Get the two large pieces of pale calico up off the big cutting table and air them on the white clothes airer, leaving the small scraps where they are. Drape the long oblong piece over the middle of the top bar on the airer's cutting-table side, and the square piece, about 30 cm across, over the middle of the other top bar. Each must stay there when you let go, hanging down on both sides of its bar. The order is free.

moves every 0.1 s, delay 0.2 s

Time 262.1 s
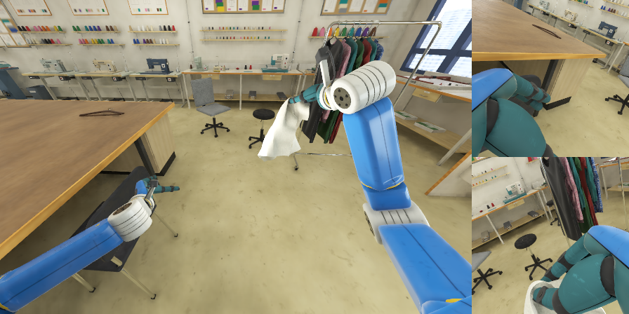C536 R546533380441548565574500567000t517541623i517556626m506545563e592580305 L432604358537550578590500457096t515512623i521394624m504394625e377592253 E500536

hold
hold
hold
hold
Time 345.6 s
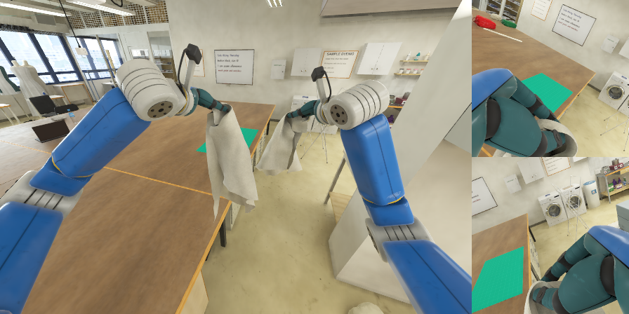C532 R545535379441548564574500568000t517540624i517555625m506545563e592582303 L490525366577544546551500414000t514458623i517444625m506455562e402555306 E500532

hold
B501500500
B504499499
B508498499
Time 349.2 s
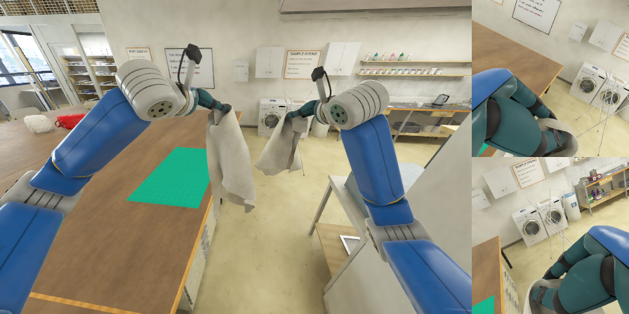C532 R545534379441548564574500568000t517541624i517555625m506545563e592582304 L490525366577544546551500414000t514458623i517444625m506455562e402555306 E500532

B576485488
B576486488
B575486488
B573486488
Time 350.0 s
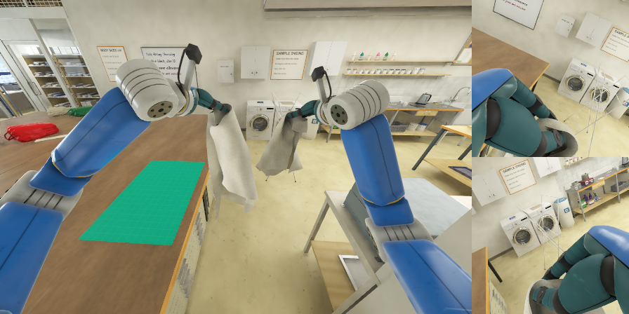C532 R545535379441548564574500568000t517541624i517555625m506545563e592582303 L490525366577544546551500414000t514458623i517444625m506455562e402555306 E500532

B564488489
B562488490
B559489490
B555490491
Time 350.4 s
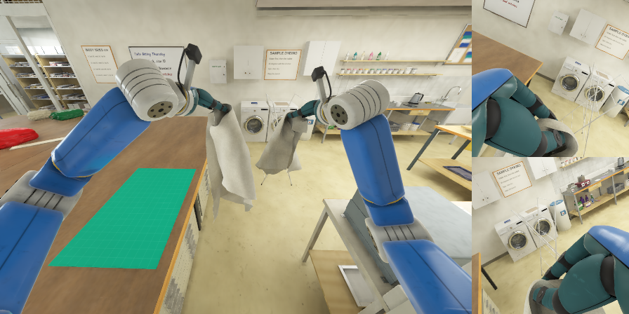C532 R545535379441548564574500568000t517541624i517555625m506545563e592582303 L490525366577544546551500414000t514458623i517444625m506455562e402555305 E500532

B553490491
B550491492
B547491492
B544492493
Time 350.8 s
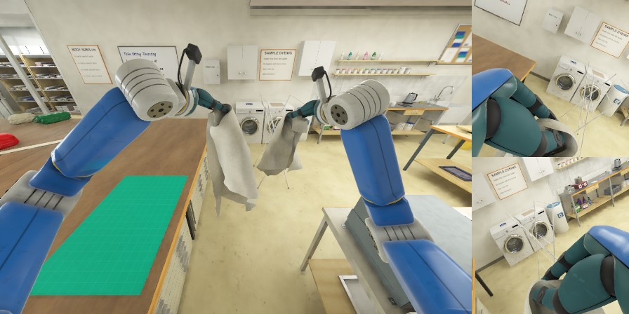C532 R545535379441548564574501568000t517541624i517555625m506545563e592582303 L490525366577544546551500414000t514458623i517444625m506455562e402555305 E500532

B540492494
B536493494
B532494494
B529495495
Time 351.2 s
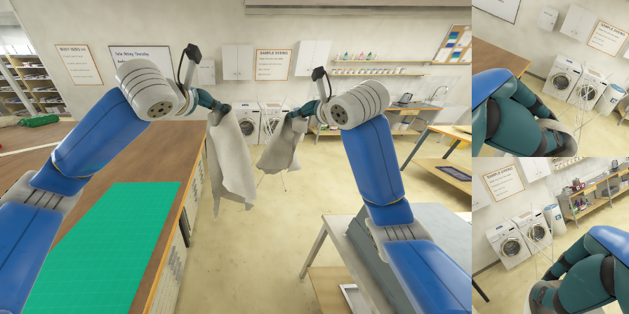C532 R545535379441548564574500568000t517541624i517555625m506545563e592582303 L490525366577544546551500414000t514458623i517444625m506455562e402555305 E500532

B525495496
B522496497
B517497497
B514498498
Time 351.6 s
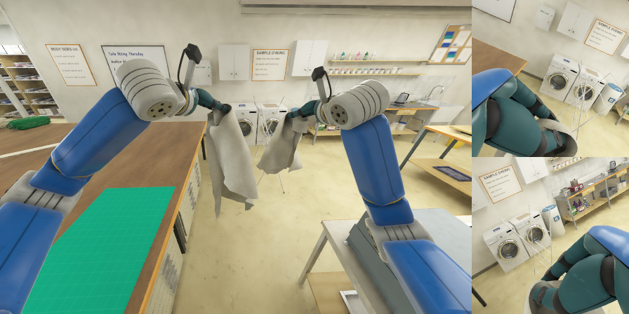C532 R545535379441548564574500568000t517541624i517555625m506545563e591582303 L490525366577544546551500414000t514458623i517444625m506455562e402555305 E500532

B509498498
B505499499
B503500500
B504500499
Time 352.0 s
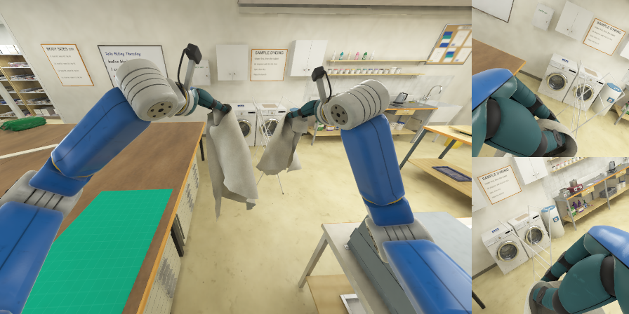C532 R545535379441548564574501568000t517541624i517555625m506545563e591582302 L490525366577544546551500414000t514458623i517444625m506455562e402555305 E500532

B508501498
B513502496
B518503495
B523502494
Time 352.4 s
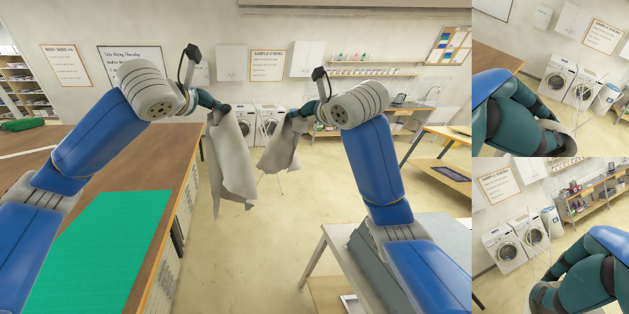C532 R545534379441548565574500568000t517541624i517555625m506545563e592582305 L490524366577544546551500414000t514458623i517444625m506455562e402555307 E500532

B527503492
B532504491
B538505490
B542505488
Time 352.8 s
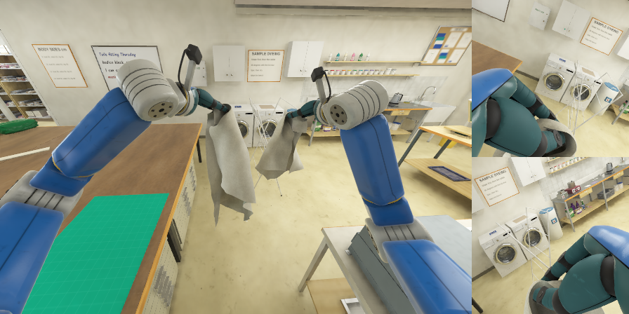C532 R545535379441548564574500568000t517541624i517555625m506545563e592582304 L490525366577544546551500414000t514458623i517444625m506455562e402555306 E500532

B546505487
B550506486
B554506485
B557507484
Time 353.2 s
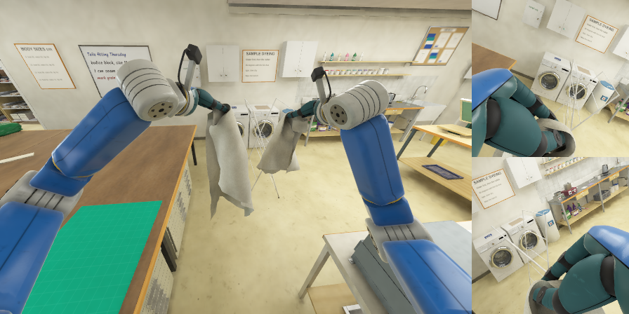C532 R545534379441548565574500568000t517541624i517555625m506545563e592582304 L490525366577544546551500414000t514458623i517444625m506455562e402555307 E500532

B561507483
B564507482
B567507481
B568508481
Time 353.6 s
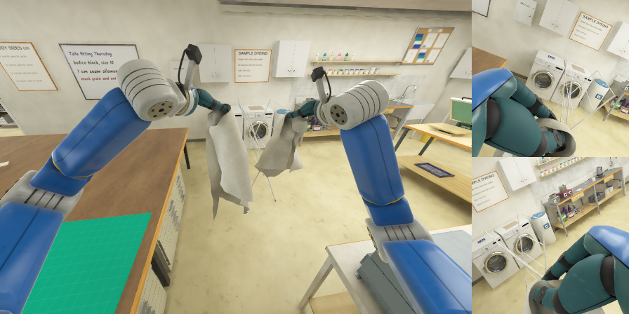C532 R545535379441548564574500568000t517541624i517555625m506545563e592582304 L490525366577544546551500414000t514458623i517444625m506455562e402555306 E500532

B571508480
B573508480
B575508479
B577508479
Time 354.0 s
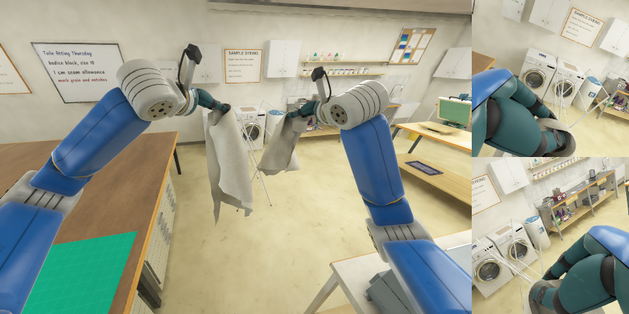C532 R545535379441548564574500568000t517541624i517555625m506545563e592582304 L490525366577544546551500414000t514458623i517444625m506455562e402555306 E500532

B577508479
B578509478
B579509478
B578508478
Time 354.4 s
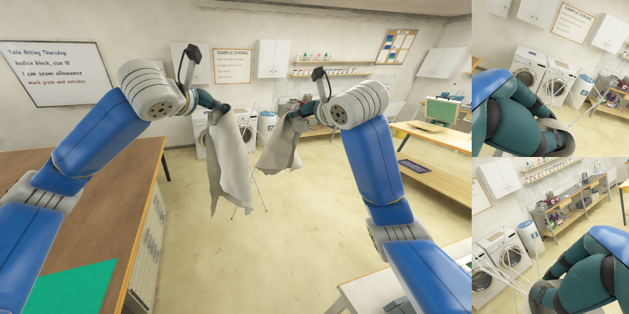C532 R545535379441548564574500568000t517541624i517555625m506545563e592582304 L490525366577544546551500414000t514458623i517444625m506455562e402555306 E500532

B579508478
B577509478
B576509479
B576508479
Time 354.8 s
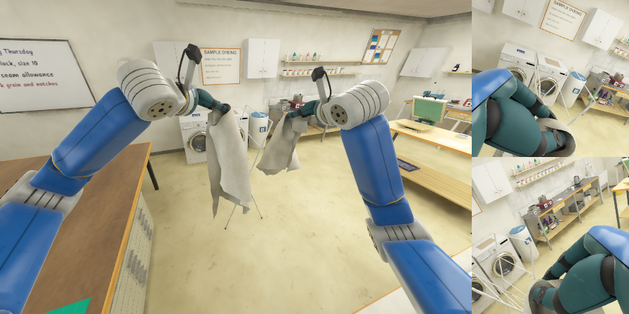C532 R545535379441548564574500568000t517541624i517555625m506545563e592582303 L490525366577544546551500414000t514458623i517444625m506455562e402555306 E500532

B575508479
B572508480
B570508480
B569507481
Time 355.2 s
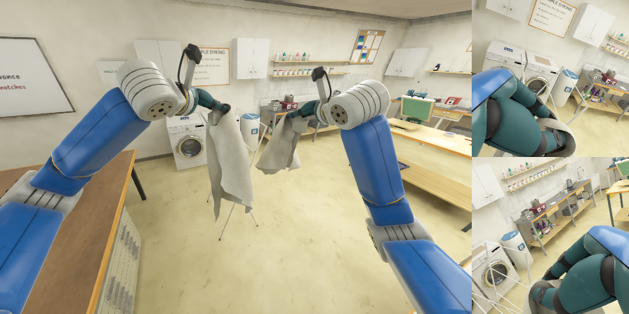C532 R545535379441548564574500568000t517541624i517555625m506545563e592582303 L490525366577544546551500414000t514458623i517444625m506455562e402555306 E500532

B566507482
B563507483
B559507483
B556507484
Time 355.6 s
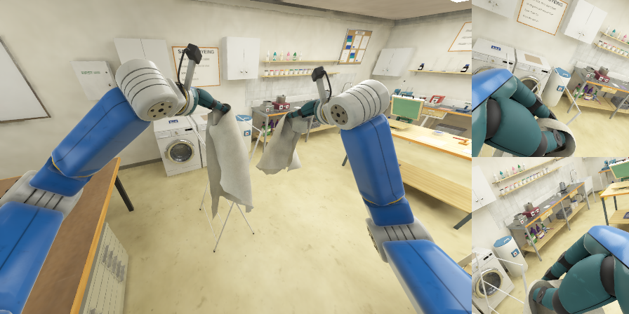C532 R545535379441548564574500568000t517541624i517555625m506545563e592582303 L490525366577544546551500414000t514458623i517444625m506455562e402555306 E500532

B552506486
B547505487
B543505488
B540505489
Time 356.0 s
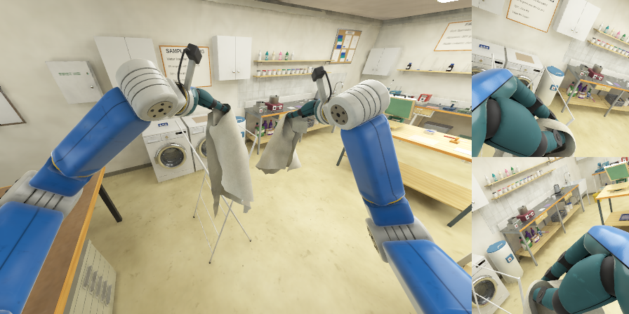C532 R545535379441548564574500568000t517541624i517555625m506545563e592582302 L490525366577544546551500414000t514458623i517444625m506455562e402555305 E500532

B535504490
B531503491
B525503493
B521503494
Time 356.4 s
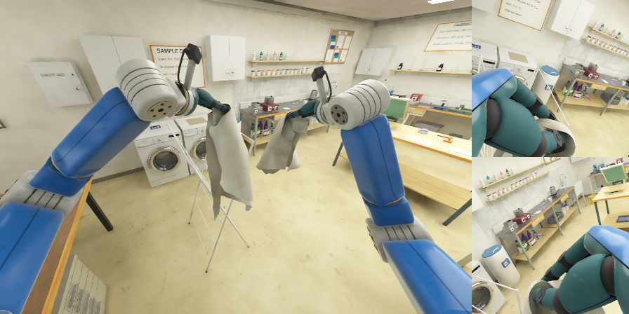C532 R545535379441548564574500568000t517541624i517555625m506545563e592582303 L490525366577544546551500414000t514458623i517444625m506455562e402555305 E500532

B516502495
B511501497
B506501499
hold
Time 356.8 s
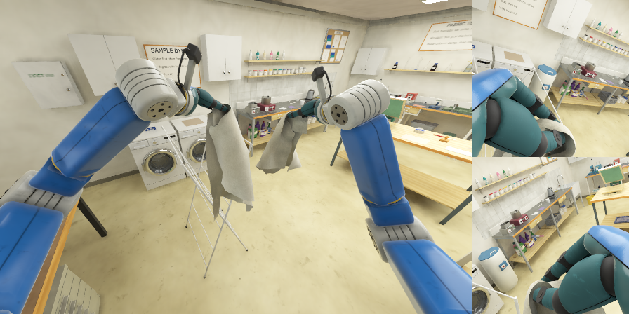C532 R545535379441548564574501568000t517541624i517555625m506545563e592582302 L490525366577544546551500414000t514458623i517444625m506455562e402555305 E500532

hold
hold
hold
hold
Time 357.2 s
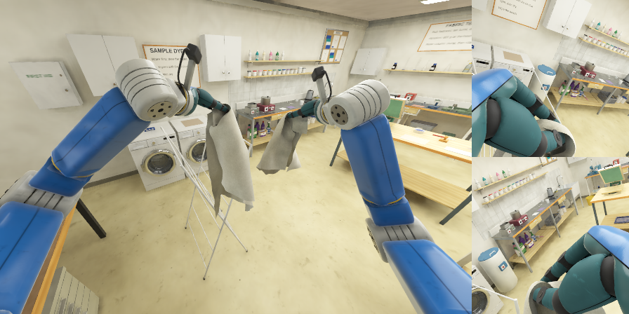C532 R545535379441548564574500568000t517541624i517555625m506545563e592582303 L490525366577544546551500414000t514458623i517444625m506455562e402555306 E500532

hold
hold
hold
hold
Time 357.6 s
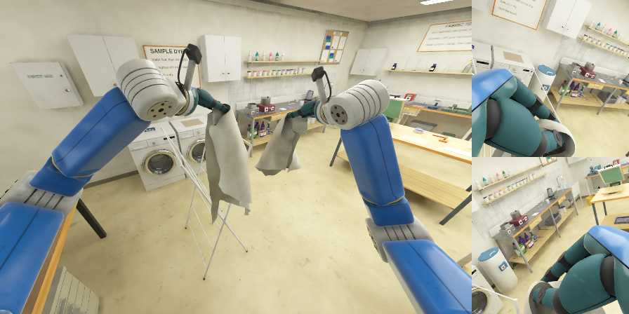C532 R545535379441548564574500568000t517541624i517555625m506545563e592582303 L490525366577544546551500414000t514458623i517444625m506455562e402555306 E500532

hold
hold
hold
hold
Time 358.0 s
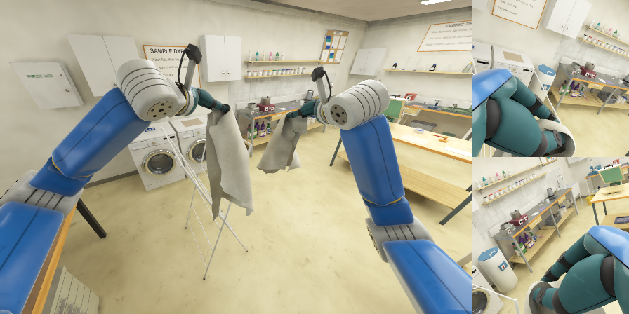C532 R545535379441548564574500568000t517541624i517555625m506545563e592582303 L490525366577544546551500414000t514458623i517444625m506455562e402555306 E500532

hold
hold
hold
hold
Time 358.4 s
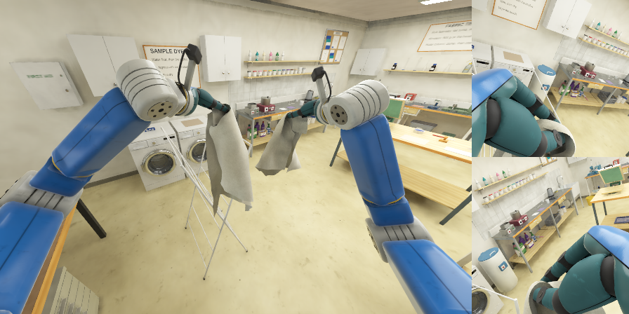C532 R545535379441548564574500568000t517541624i517555625m506545563e592582303 L490525366577544546551500414000t514458623i517444625m506455562e402555306 E500532

hold
hold
hold
hold
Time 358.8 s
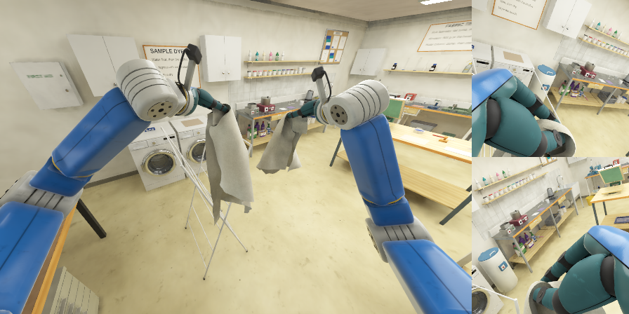C532 R545535379441548564574500568000t517541624i517555625m506545563e592582303 L490525366577544546551500414000t514458623i517444625m506455562e402555306 E500532

hold
hold
hold
hold
